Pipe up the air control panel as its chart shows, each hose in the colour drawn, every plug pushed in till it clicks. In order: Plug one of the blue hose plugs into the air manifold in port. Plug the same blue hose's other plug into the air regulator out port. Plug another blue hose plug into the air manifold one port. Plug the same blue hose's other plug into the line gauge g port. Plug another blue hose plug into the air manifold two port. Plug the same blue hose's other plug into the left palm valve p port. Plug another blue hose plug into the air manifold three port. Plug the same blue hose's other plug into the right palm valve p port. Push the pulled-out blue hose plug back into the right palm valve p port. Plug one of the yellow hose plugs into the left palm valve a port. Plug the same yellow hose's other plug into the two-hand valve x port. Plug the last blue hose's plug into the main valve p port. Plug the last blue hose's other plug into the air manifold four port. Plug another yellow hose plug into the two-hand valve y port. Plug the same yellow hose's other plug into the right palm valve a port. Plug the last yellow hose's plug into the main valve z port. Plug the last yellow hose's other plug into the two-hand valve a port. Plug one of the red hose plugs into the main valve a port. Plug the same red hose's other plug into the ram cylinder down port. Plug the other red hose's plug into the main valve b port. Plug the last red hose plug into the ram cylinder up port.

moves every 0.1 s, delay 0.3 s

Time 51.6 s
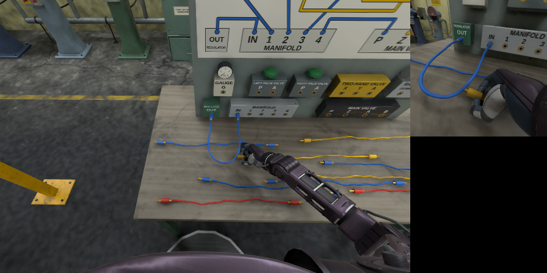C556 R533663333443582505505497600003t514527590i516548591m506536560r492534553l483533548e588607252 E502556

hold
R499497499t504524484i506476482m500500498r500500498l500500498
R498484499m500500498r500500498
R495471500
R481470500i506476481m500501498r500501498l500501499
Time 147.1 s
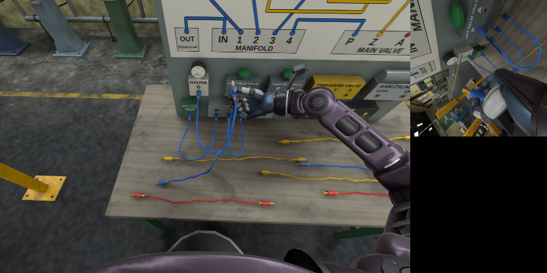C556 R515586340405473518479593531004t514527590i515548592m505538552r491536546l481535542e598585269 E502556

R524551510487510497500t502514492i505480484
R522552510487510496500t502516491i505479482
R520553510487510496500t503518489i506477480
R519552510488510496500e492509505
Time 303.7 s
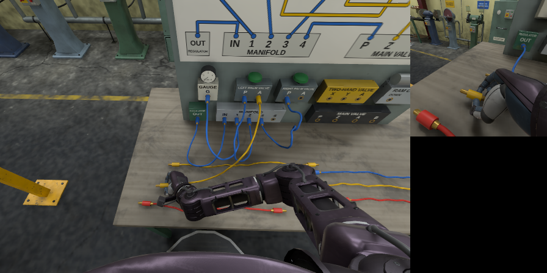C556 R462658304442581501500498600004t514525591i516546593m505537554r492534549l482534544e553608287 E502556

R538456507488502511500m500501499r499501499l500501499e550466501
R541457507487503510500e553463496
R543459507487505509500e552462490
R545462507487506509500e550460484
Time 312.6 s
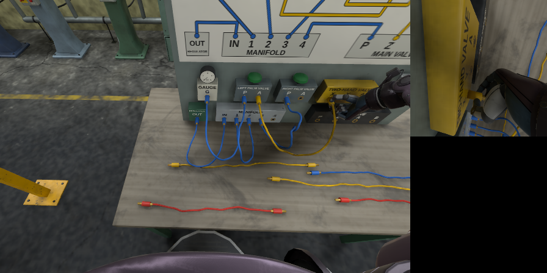C557 R605616362427535559533593486004t513526591i515549592m505537556r491535549l482534544e601561278 E502556

Ri500499500r500500502l500500503
R503496495501499500500t500501500
R513490487r500500501
R518483476503497498500l501500500
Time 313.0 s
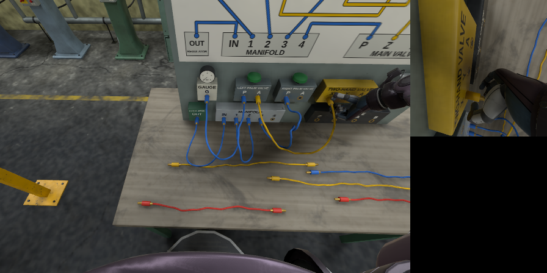C556 R605616362427535559533593486019t514518591i514562591m505536561r491534554l482532551e601561278 E502556

R514478466505493494500l501500499e523484462
R502474463508488492500e523481452
R489474467510486491500l500500499
R479475475510485491500l500500499
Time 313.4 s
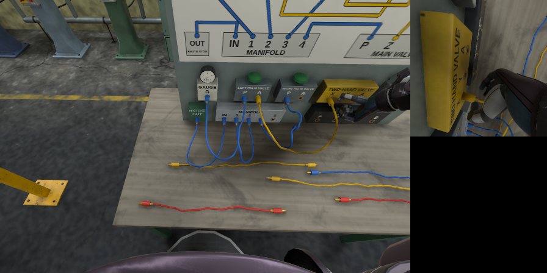C557 R610613357426535558534593488017t514518591i514560591m505536562r491534555l482532552e604560274 E502556

R472478481510485490500
R467481486510485490500
R463484490510485491500
R460487492510484491500
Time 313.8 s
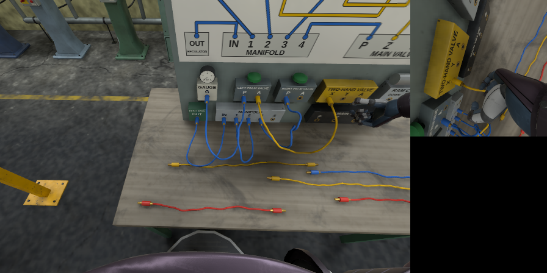C556 R607604345422537550546589506017t514519591i514560591m505536562r491534555l482532551e611554257 E502556

R457489494511484490500
R456492494511485490500
R456495494510485491500
R456497494510485491500
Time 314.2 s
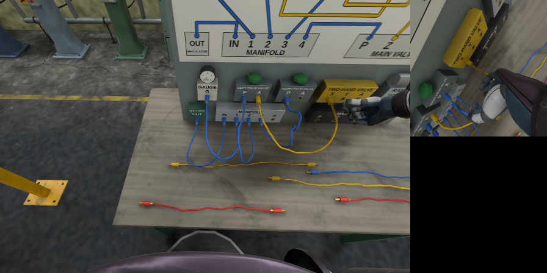C556 R593597340418542539554579528017t514519591i514560591m505536562r491534555l482532551e613552248 E502556

R454499495510485491500
R454501495510485490500
R455503494510485490500
R455504494511485490500
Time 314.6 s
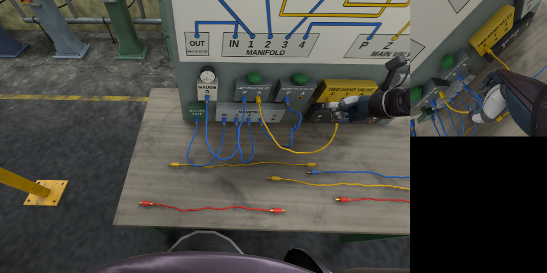C556 R576595337417549528556566551017t514519591i514560591m505536562r491534555l482532551e614552247 E502556

R455505494511485491500
R455506494510485491500e496500520
R455506494510485490500
R455506495510486490500
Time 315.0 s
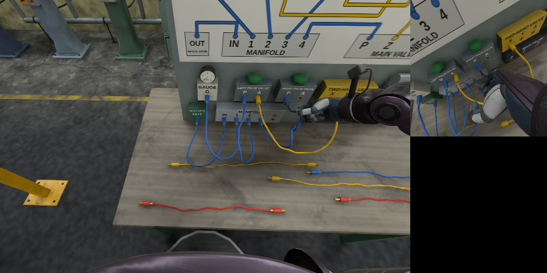C556 R559596335420557519551549570017t514519591i514560591m505536562r491534555l482532551e613553250 E502556

R455507494510485490500
R455507494510485490500
R455507495511485491500e487505531
R455507494511485491500
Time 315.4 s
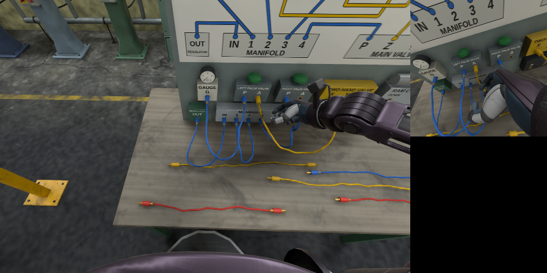C556 R541599332425566511541532586017t514519591i514560591m505536562r491534555l482532551e611554259 E502556

R455506494511485490500
R455505494510486490500
R455504494510486490500
R464503495508488492500
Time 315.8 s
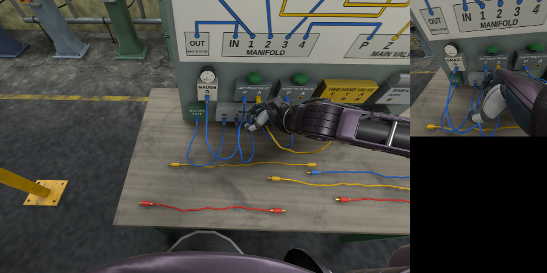C556 R524602330433574507524514596017t514519591i514560591m505536562r491534555l482532551e606556272 E502556

R480501497
R494500498
hold
hold
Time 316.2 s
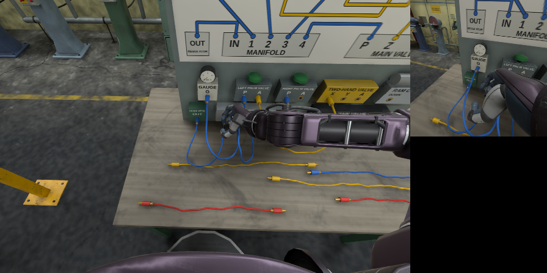C556 R508604328442581505507499600017t514519591i514560591m505536562r491534555l482532551e596560285 E502556

hold
hold
R499500500
R499501500
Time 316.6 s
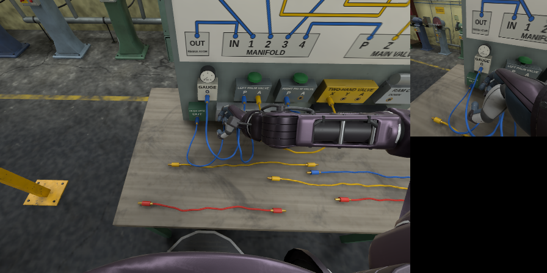C556 R506604328443582505505498600017t514519591i514560591m505536562r491534555l482532551e595560286 E502556

hold
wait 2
B500498500
B500490500
B500480500
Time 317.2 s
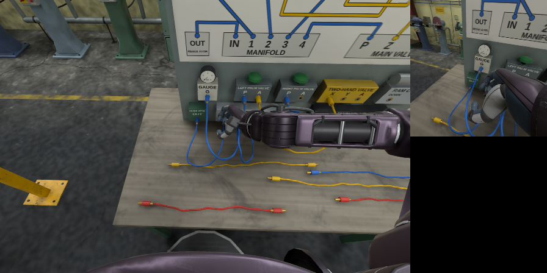C556 R506605328443582505505498600017t514519591i514560591m505536562r491534555l482532551e595560286 E502556

B500469500
B500461501
B500453501
B500447501
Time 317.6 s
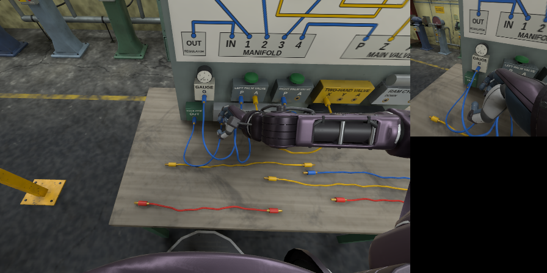C556 R507605328443582505505498600017t514519591i514560591m505536562r491534555l482532551e595560286 E502556

B500443500
B500441500
B500441501
B500443501
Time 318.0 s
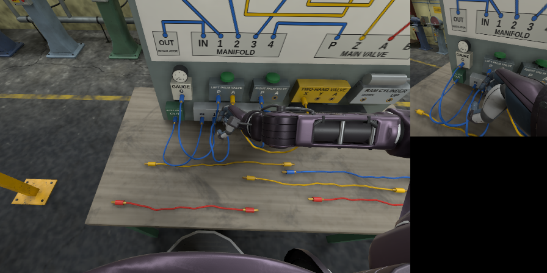C556 R507605328443582505505498600017t514519591i514560591m505536562r491534555l482532551e593560286 E502556

B500449500
B500454500
B500462501
B500471501
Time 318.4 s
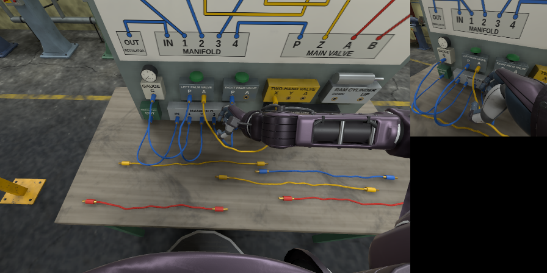C556 R506605328442582505505498600017t514519591i514560591m505536562r491534555l482532551e592560286 E502556

B500481500
hold
hold
hold
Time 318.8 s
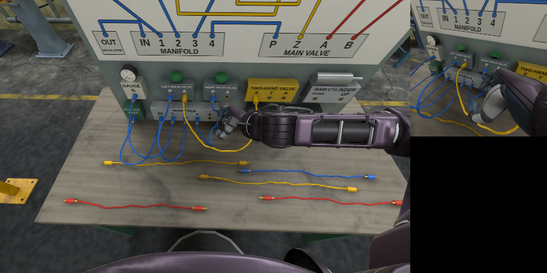C556 R505605328442582505505498600017t514519591i514560591m505536562r491534555l482532551e593560287 E502556

hold
hold
hold
hold
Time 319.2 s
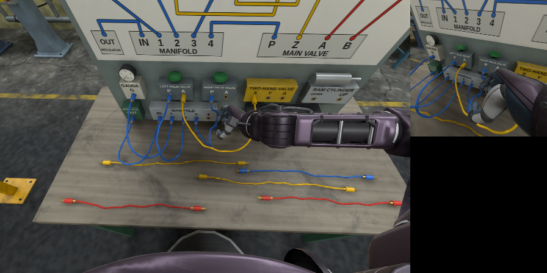C556 R506605328443582505505498600017t514519591i514560591m505536562r491534555l482532551e596560287 E502556

hold
R517505488
R536510476
R548514469
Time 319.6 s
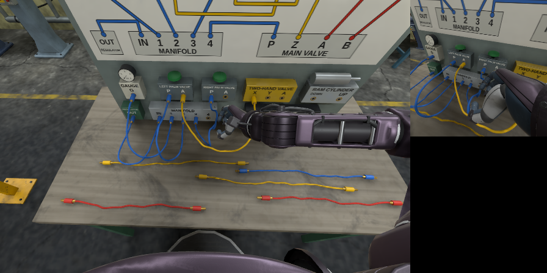C556 R506605328443582505505498600017t514519591i514560591m505536562r491534555l482532551e595560286 E502556

R547516470
R543523478
R539529485
R536536492
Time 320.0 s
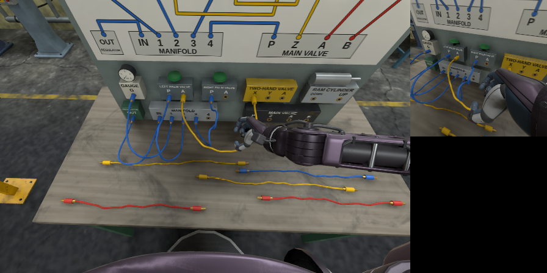C556 R520609319442582505505498600017t514519591i514560591m505536562r491534555l482532551e604561273 E502556

R532539498
R528544504
R524546509
R519548512500501499500e495518509
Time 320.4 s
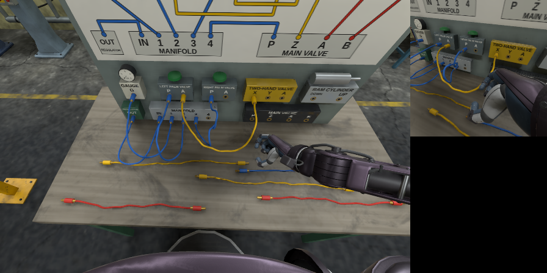C556 R536621314442582505505498600017t514519591i514560591m505536562r491534555l482532551e612561255 E502556

R514548512e492524511
R501544509e490528511
R491536504e489529509
R490522501e492520505
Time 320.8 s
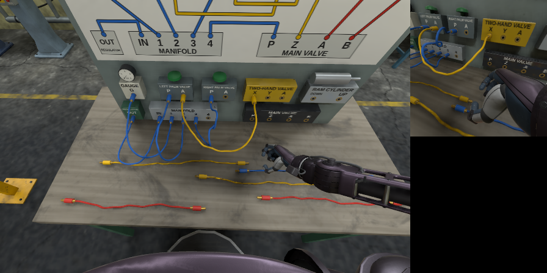C556 R545640317443582505505498600017t514519591i514560591m505536562r491534555l482532551e611566254 E502556

Re497508501
hold
hold
hold
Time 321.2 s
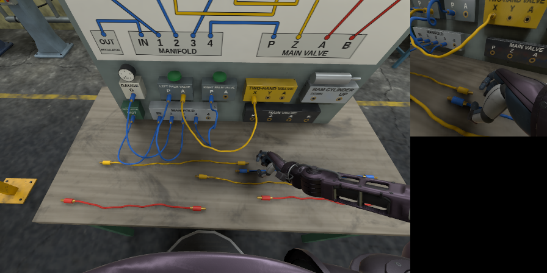C556 R544652319443582505506498600017t514519591i514560591m505536562r491534555l482532551e607576258 E502556

hold
R499499501
hold
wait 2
R488507500t500503499i500498500l500501499
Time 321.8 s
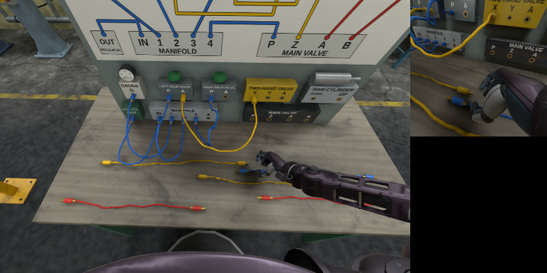C556 R544652319443582505506498600017t514519591i514560591m505536562r491534555l482532551e607577258 E502556

R478515500t501511496i502490496m500500498r500500499l500500498
R474519499t500504499i500496499m499500500r500499500l500500499
R478519499t501511496i502490496m500500499r500500499l500500499
R486517499t500498501i500499501m500500501r500500501l500500501
R492514500t501506498i501493498m500500499r500500499l500501499
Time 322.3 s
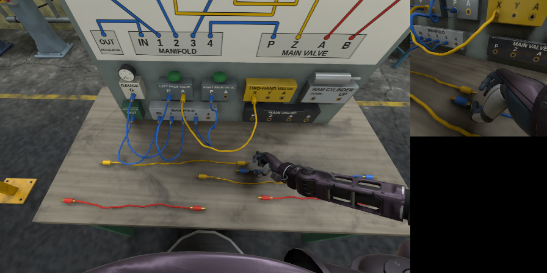C556 R540655319443582505506497600012t514522590i515557590m505536562r491534555l482533550e605580260 E502556

R497510499500501500500t499492504i498506503m500500501r500500501l500500501
Rt498498505i499499504
Rt498497505i498505504
Rt498495503i499503502
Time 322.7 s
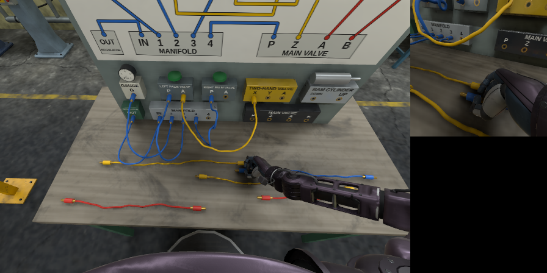C556 R534661319443582506506497600000t516530586i516549588m505536561r491534555l482533550e601587262 E502556

R498504502t499502500i501495498m500500499r500500499l501500499
Rt500505498i501493497m500500498l501501498
Rr500500498
Rt501506498i501494498m500500498
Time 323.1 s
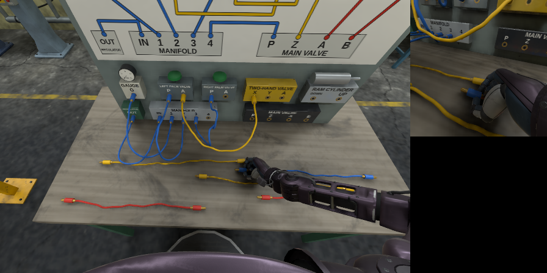C556 R534662319443582506507497600006t515526590i515553592m505536562r492534555l482533550e601588261 E502556

Rt501506497i501493497l500500499
Rt501507497r500501499l500500499
Rt501508497i502492497m500500499
R499491499e504491503
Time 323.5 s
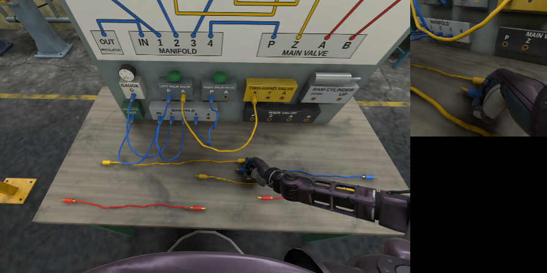C556 R534663319443582506507497600004t515527590i515551591m505536560r492534553l482534548e600588262 E502556

R499475499499499501500t501510496i502491496m500500499r500500499l500500499
R501460495498498503500t501511495i501490494
R503453488496497505500t501512495i501489494m500501498r500500498l500500499
R504451481495497507500i501488494l500500499
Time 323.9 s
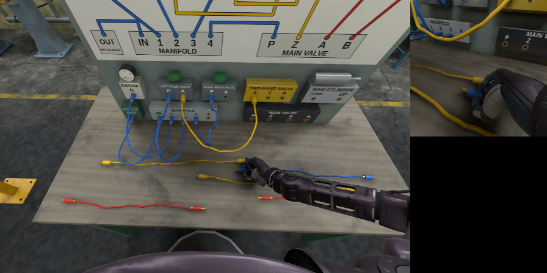C556 R534662319443582506506498600004t515527590i516550591m505536558r492535552l482534547e601587262 E502556

R504450478494496508500t502513494i502488493
R500452478494496509500i502487493
R493455481494496509500t502514493i503487492
R485458484494495509500i503486492
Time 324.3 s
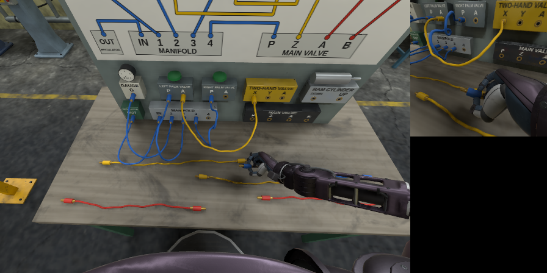C556 R535645315438579500504502600004t515527590i516550591m505537557r492535550l482534546e607574259 E502556

R478460487494495509500t501515492i503486491e503477501
R471464490494495508500e499484510
R464466494493496508500t502516491i503485490m500500499r500501499l500501499
R458469496493496508500
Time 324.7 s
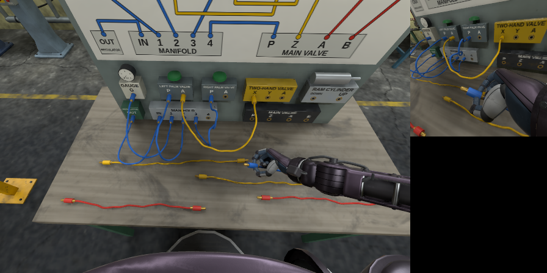C556 R532626307430571491497510599003t515527590i515550591m505537556r492535550l482534546e612561254 E502556

R454471498494496509500t502517491i503484490
R450471499494495509500t502518490i503483489
R449471499494495509500
R450472500494496508500t503519489i504482488m500500499r500500499
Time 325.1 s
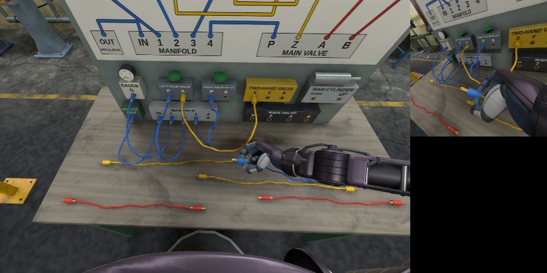C556 R519612303423561481490519598003t514528590i516550591m505537556r492535549l482534545e611557260 E502556

R450472499494496508500e473501542
R450471499494496509500t503520488i504481487l501500499e470499541
R451471499494496509500
R451470499494496509500t503521487i504480486m500500499
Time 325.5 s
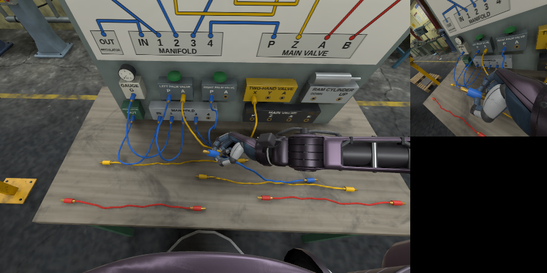C556 R500600303418550471482525595003t514528590i515550591m505537555r492535549l482535545e603558276 E502556

R451469499494496508500
R451468499494496508500t503522486i504479485r500501499
R453467499494497509500
R454467499494497509500t504523484i504479484l500500499e461495524
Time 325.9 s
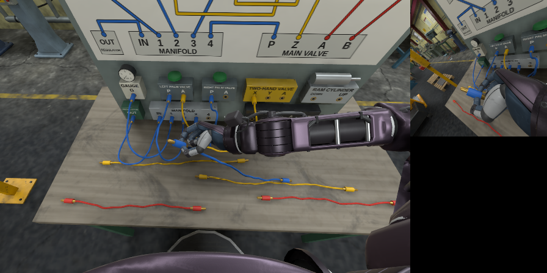C556 R480588302415537462473531591003t514528590i516550591m505537554r492535548l482535544e590558292 E502556

R455466499494496509500
R455466499494496508500
R455464499494496508500
R454464499493496509500
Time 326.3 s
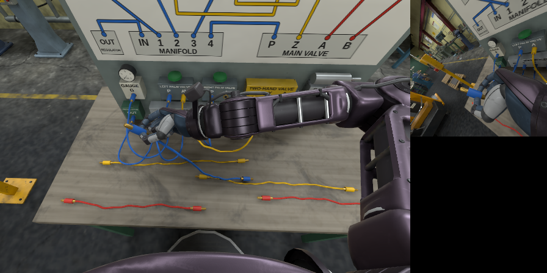C556 R461575302414523455464535587003t513528590i516550591m505537554r492536548l482535543e574557304 E502556

R454464499494496509500e458490512
R455465498494497509500e457490509
R455464498494497508500
R464471498495497507500
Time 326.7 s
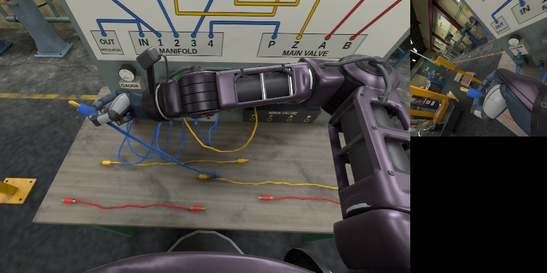C556 R444560301415509448455538581003t514528590i516550591m505537554r492536547l482535543e558553311 E502556

R481486499
hold
Rt504520488i504481487m500501499r499500499l500501499
Rt503515491i503485491m500501498r499501498
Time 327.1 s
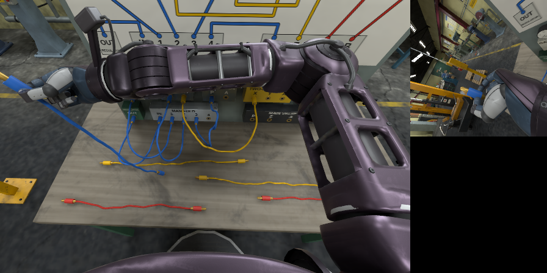C556 R427547301417496444447539575003t514528590i516550591m505537554r492536547l482535543e542548313 E502556

Rt502511494i502489494
hold
R499500498r500500501
hold
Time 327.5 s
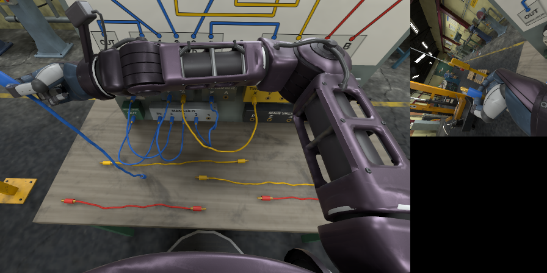C556 R426546301418494444446538575003t514528590i515550591m505538553r491536546l482535542e540549313 E502556

R499501498
hold
hold
hold
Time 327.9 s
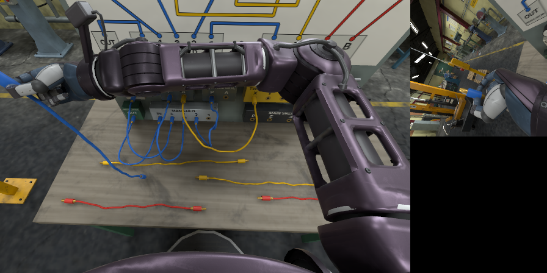C556 R426546301418494444446538575004t514527590i517550591m505538552r491537547l482536542e541549313 E502556

hold
hold
hold
R522501504495504499500
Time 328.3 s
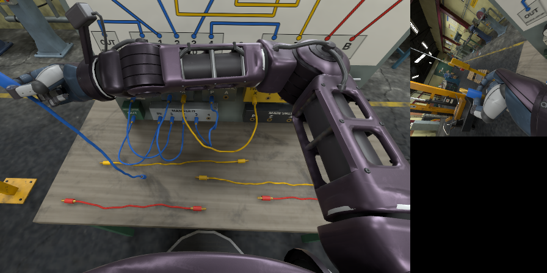C556 R426546301418494444446538575004t513527590i517550591m505538552r491537547l482536542e540549313 E502556

R544502508491507499500
R558503511488509499500e555524491
R559503511488509499500t504515493i501487492m500500501l500500501e554520486
R556506510488509499500t504517491i501485490e556513482
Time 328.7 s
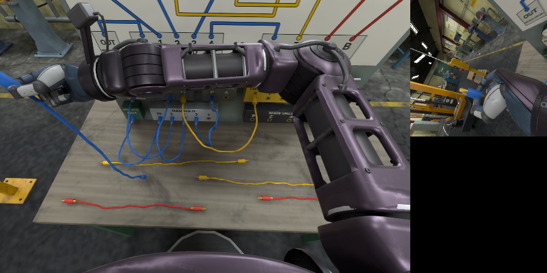C556 R429546301417494445448540575004t513527590i517550591m505538552r491537547l482536542e544550313 E502556

R554509510488509499500t504519489i502483489e558506477
R554513509488509499500t504521487i504481487e556505472
R554514509488509499500t504523485i504479485e553503468
R554517509488509499500t504524484i504478484e552501463
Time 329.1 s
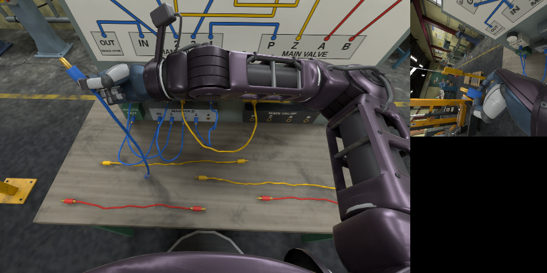C556 R451548306410487458458553574004t514528590i515550591m505538552r491537547l481536543e564558308 E502556

R553519509488509499500e549499459
R552521508488509499500e544498456
R550524508487509499500e540496455
R549526507487509499500
